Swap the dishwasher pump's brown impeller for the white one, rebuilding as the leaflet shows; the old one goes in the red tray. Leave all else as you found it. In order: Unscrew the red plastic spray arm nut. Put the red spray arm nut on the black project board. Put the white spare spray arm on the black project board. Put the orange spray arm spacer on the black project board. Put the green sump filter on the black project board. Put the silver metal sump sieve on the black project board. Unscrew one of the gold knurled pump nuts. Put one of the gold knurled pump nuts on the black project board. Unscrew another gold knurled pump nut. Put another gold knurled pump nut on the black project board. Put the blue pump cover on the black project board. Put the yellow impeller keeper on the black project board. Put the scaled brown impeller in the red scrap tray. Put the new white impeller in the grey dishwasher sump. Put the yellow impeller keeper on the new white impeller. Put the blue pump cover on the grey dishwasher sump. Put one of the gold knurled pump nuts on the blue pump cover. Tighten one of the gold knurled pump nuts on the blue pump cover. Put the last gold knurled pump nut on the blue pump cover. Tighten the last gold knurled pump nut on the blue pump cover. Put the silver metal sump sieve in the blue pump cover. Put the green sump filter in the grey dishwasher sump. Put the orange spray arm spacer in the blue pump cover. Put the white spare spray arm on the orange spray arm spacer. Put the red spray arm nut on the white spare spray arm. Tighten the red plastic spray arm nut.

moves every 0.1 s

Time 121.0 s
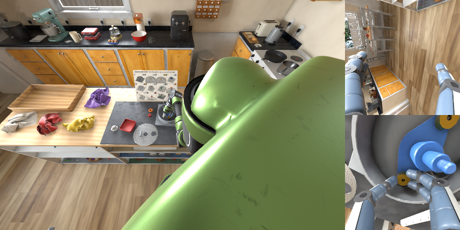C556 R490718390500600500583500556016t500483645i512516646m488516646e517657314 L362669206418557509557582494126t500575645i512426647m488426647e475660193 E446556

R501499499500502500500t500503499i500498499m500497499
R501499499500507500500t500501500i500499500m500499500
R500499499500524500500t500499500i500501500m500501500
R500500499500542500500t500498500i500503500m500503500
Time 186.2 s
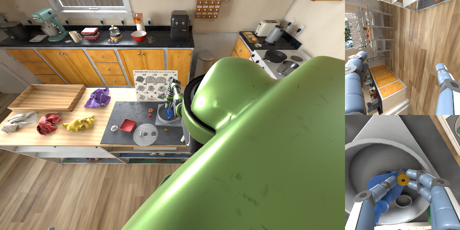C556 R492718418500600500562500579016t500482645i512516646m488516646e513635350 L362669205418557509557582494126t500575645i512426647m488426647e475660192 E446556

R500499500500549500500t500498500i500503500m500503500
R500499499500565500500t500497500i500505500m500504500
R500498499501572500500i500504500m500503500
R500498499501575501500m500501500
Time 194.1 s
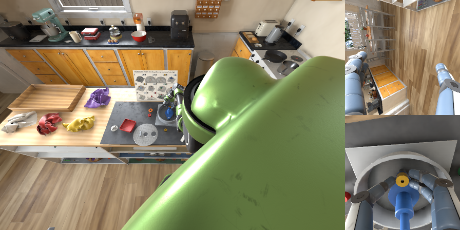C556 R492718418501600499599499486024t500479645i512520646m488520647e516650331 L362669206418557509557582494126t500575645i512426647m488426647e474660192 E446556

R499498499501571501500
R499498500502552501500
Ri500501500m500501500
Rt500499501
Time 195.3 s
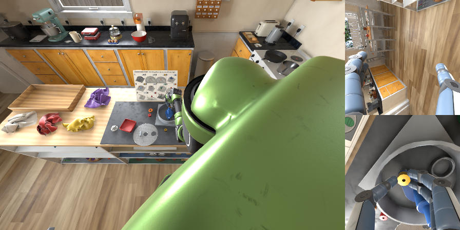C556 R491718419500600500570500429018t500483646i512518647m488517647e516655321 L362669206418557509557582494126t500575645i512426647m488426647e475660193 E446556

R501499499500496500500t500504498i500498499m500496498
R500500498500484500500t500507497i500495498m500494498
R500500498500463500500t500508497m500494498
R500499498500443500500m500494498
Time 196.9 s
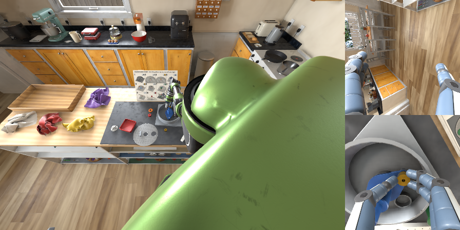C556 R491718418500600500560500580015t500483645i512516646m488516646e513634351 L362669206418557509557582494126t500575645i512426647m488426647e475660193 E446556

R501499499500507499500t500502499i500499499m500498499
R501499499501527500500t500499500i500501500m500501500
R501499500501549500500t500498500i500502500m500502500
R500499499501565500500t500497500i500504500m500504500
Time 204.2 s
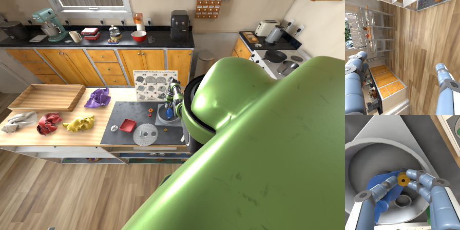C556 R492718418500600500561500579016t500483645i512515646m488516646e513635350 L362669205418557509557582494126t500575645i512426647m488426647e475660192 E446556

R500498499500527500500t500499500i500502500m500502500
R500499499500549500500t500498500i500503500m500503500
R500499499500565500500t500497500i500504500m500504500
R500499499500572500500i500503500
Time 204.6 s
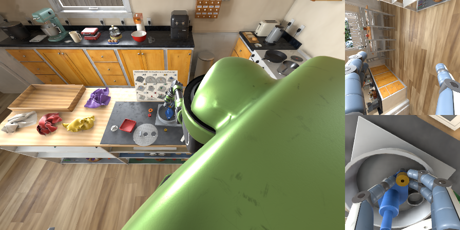C556 R492718418501600500593499538023t500479645i512518646m488519646e515642343 L362669205418557509557582494126t500575645i512426647m488426647e475660193 E446556

R500498499500575501500
R499498499501575501500m500501500
R499498499501576501500i500502500m500501500
R499498499502571501500m500501500
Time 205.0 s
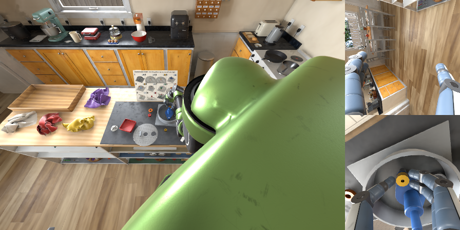C556 R492718418501600498589499455025t500478645i512520646m488520646e516652327 L362669206418557509557582494126t500575645i512426647m488426647e475660193 E446556

R499498499502551501500t500499500m500501500
R499499500502528501500m500501500
hold
Rm500501500
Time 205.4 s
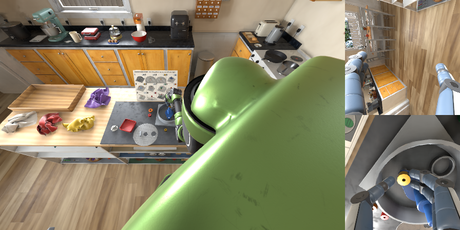C556 R491718419499600500569500427027t500477645i512521646m488521646e516655321 L362669206418557509557582494126t500575645i512426647m488426647e475660193 E446556

R501499499
hold
hold
Rt500504500i500496500m500496500
R500499499500498499500
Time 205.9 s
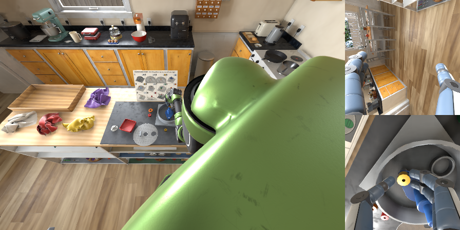C556 R491718419500600500569500427026t500478645i512521646m488521646e516655320 L362669206418557509557582494126t500575645i512426647m488426647e475660193 E446556

R500499499500496499500t500504500m500496500
R500499499500495500500t500504500i500496500m500496500
R501499499500495500500t500504500i500499500m500496500
R501499499500493500500t500501500m500499500
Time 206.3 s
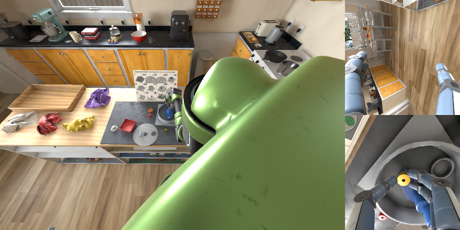C556 R491718419500600500572500431018t500482645i512518646m488517647e516655321 L362669206418557509557582494126t500575645i512426647m488426647e475660193 E446556

R500499498500475500500t500503498i500498499m500498499
R500500498500453500500t500506497i500495498m500496498
R500500498500436500500i500496499
R500499498500429501500t500507498
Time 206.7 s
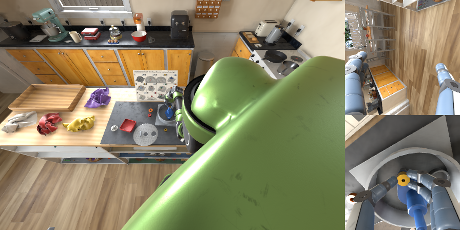C556 R491718418501600500594499465016t500483644i512516646m488516646e516652327 L362669206418557509557582494126t500575645i512426647m488426647e475660193 E446556

R501498498500426501500t500507498i500496499m500496499
R501498498499426501500t500508498i500495499m500495499
R501498498499426501500t500508497
R501498498499430501500i500496499
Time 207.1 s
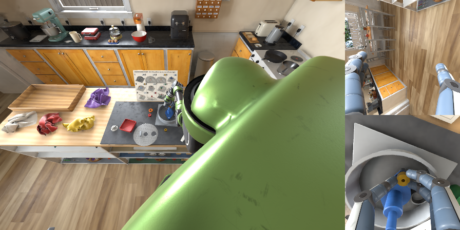C556 R492718418501600501593499536015t500483645i512515646m488515646e515642342 L362669206418557509557582494126t500575645i512426647m488426647e475660193 E446556

R501498498498449501500
R500498498498471500500
hold
Rt500506498i500497499m500497499
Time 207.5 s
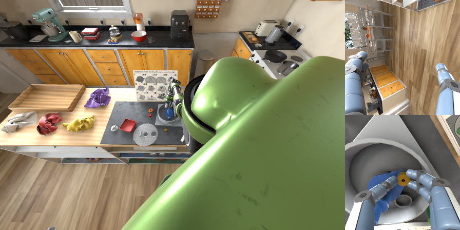C556 R491718418500600500560500580015t500483644i512515646m488516646e513634350 L362669205418557509557582494126t500575645i512426647m488426647e475660192 E446556

Rt500505499i500499499m500498499
Ri500498499
R501499499500501500500t500503499i500499499m500498499
R501499499501503500500t500500499i500499500m500499500
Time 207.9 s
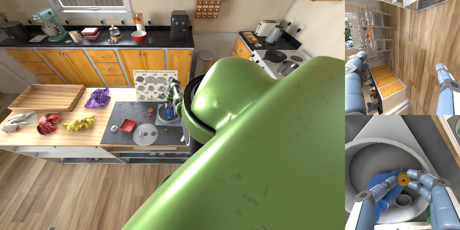C556 R491718418500600500560500580016t500483645i512516646m488516646e512634351 L362669206418557509557582494126t500575645i512426647m488426647e475660193 E446556

R501499499501516500500t500498500i500501500m500501500
R500499500501538500500t500497500i500502500m500503500
R500499500500558500500t500497500i500504500m500504500
R500499499500570500500i500503500m500503500
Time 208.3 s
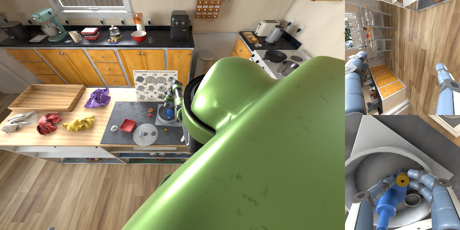C556 R492718418501600500588499547023t500479645i512519646m488519646e514640344 L362669205418557509557582494126t500575645i512426647m488426647e475660192 E446556

R500498498500574501500
R500498498501575501500
R499498499501575501500i500501500m500501500
R499499499501576501500t500499500
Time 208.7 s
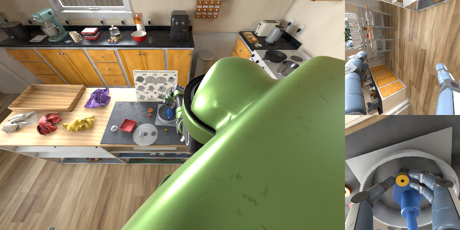C556 R492718418501600499594499465025t500478645i512520646m488520646e516651329 L362669206418557509557582494126t500575645i512426647m488426647e474660193 E446556

R499499500502563501500m500501500
R499498500502540501500i500501500
Rm500501500
Rt500499501i500501501
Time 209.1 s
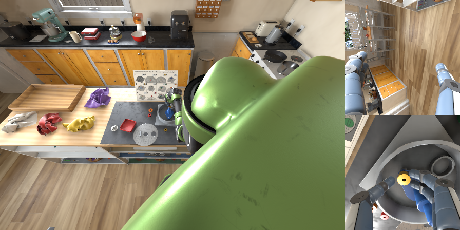C556 R491717419499600500569500427026t500478645i512521646m488521646e516655321 L362669206418557509557582494126t500575645i512426647m488426647e475660193 E446556

R501500499
hold
Rt500504500i500496500m500497500
R501499498500499500500t500506500i500494500m500496501
R500499498500498500500
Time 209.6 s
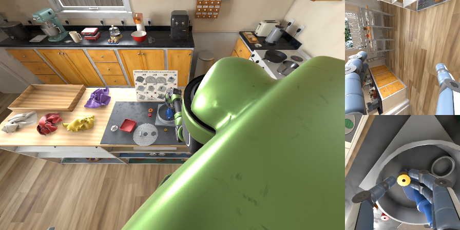C556 R491718419500600500569500427022t500480646i512519647m488520647e516655320 L362669206418557509557582494126t500575645i512426647m488426647e475660193 E446556

R500499499500496500500t500505500i500494500m500495500
R500499499500495500500t500501499i500498499m500499499
R501499499500495500500t500504498i500496498m500497498
R500499499500493500500t500507497i500494497m500495498
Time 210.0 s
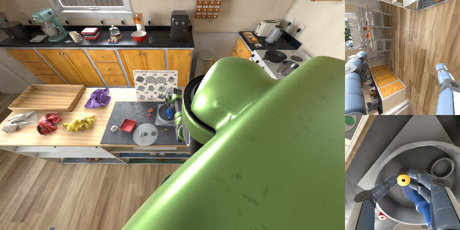C556 R491718419500600500572500431017t500482645i512517647m488517646e516655321 L362669206418557509557582494126t500575645i512426647m488426647e475660193 E446556

R500499499500475500500m500496499
R500498498500453500500i500495499
R500498498500436500500
R500498498500429501500
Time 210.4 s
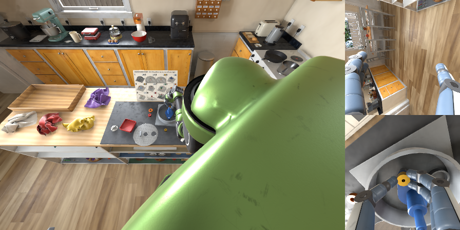C556 R491718418501600500594499465016t500483645i512516646m488516646e516652327 L362669206418557509557582494126t500575645i512426647m488426647e475660193 E446556

R500498498500426501500t500507498i500495498m500496499
R501498498500426501500t500508497i500494498m500495498
R501498498500426501500t500509497
R501498498499430501500
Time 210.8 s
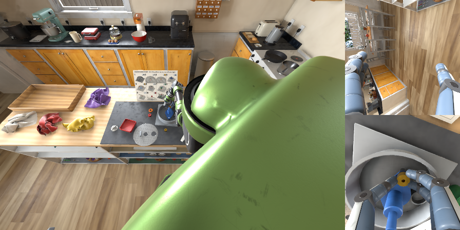C556 R491718418501600501589499546015t500483645i512515646m488516646e515642342 L362669206418557509557582494126t500575645i512426647m488426647e475660193 E446556

R501498498498449501500
R501498498498471500500
hold
hold
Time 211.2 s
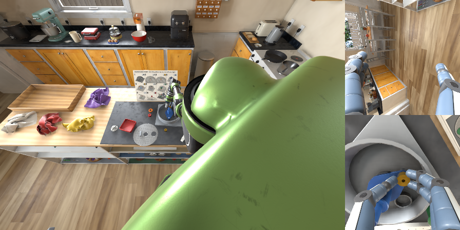C556 R492718418500600500560500580015t500483645i512515646m488516646e513634350 L362669205418557509557582494126t500575645i512426647m488426647e475660192 E446556

hold
hold
R501498499500502500500t500504498i500497499m500498499
R501498499501508500500t500499500i500499500m500499500
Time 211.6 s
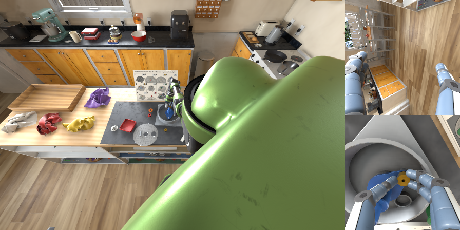C556 R492718418500600500560500580015t500483645i512515646m488516646e513634351 L362669205418557509557582494126t500575645i512426647m488426647e475660192 E446556

R501498499501527500500t500498500i500501500m500501500
R500499499501549500500t500498500i500503500m500503500
R500499499500565500500t500497500i500505500m500504500
R500499499500572501500
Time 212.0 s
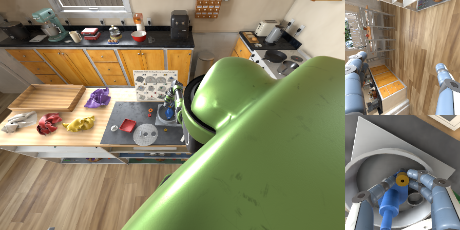C556 R492718418501600500588499547022t500479645i512518646m488518646e515642342 L362669205418557509557582494126t500575645i512426647m488426647e475660192 E446556

R500498499500575501500
R499498499501575501500i500502500
R499498499501576501500i500502500m500501500
R499499499501571501500
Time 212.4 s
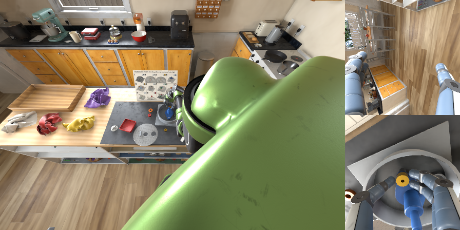C556 R492718418501600499589499455026t500478645i512521646m488520646e516652327 L362669206418557509557582494126t500575645i512426647m488426647e475660193 E446556

R499498499502551501500
R499498500502528501500t500499500m500501500
hold
hold
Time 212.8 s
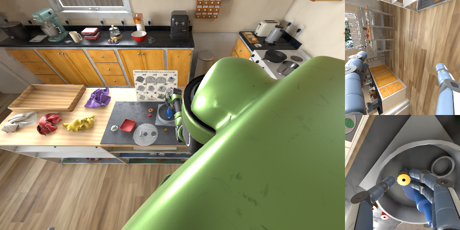C556 R491717419499600500569500427027t500477645i512522646m488521646e516655321 L362669206418557509557582494126t500575645i512426647m488426647e475660193 E446556

hold
hold
Rt500505500i500495500m500496500
R500499498500498499500
R500499498500496499500i500495500
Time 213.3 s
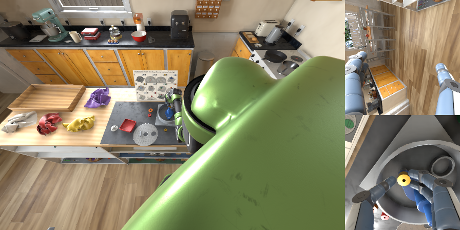C556 R491717419500600500569500428021t500480645i512519647m488519646e516655320 L362669206418557509557582494126t500575645i512426647m488426647e475660193 E446556

R500499499500495500500t500505500i500495500m500496500
R500499499500495500500i500501500
R501499499500493500500t500499500i500501500m500499501
R501500498500474500500t500503498i500496498m500498499
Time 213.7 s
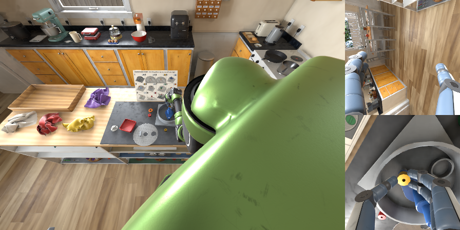C556 R491717419500600500573500432018t500482646i512518647m488517647e516655321 L362669206418557509557582494126t500575645i512426647m488426647e475660193 E446556

R501500498500453500500t500506497i500492497m500496498
R500499498500436500500t500505499i500495499m500498499
R500499498500429501500t500506499
R500499498500427501500t500506498m500498499
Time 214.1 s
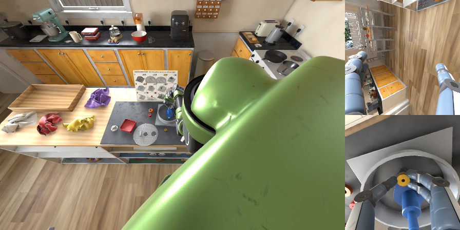C556 R492718418501600500597499475016t500483645i512516646m488516646e517650330 L362669206418557509557582494126t500575645i512426647m488426647e475660193 E446556

R500499498499426501500t500507498i500496499m500496499
R501499498499426501500t500508497i500495499
R501498498499429501500t500509497i500494498m500495499
R501498498498449501500m500495498
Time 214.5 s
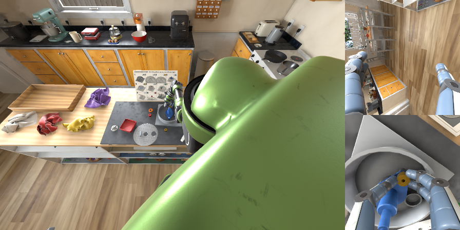C556 R491718418500600501578499563015t500483645i512515646m488516646e514639346 L362669206418557509557582494126t500575645i512426647m488426647e475660193 E446556

R501498498498471500500
hold
Rt500508498i500496499m500496499
Rt500509497i500495498
